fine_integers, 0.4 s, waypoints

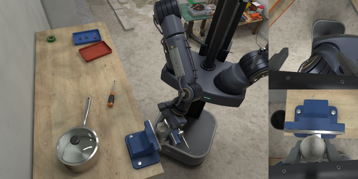R 524 -72 938, 34 -26 -90, -61 -79 0, 47. L 187 233 1139, 0 0 -100, 0 -100 0, 110. Camera 953 21 1691, -58 -30 -76, -47 88 0
52391,-7162,93754,27755,-9529,6276,4749,18665,23287,113892,31415,0,-29,11000

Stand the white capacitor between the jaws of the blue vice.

52333,-7116,92813,27753,-9526,6279,6752,18663,23284,113884,31421,1,-14,11000
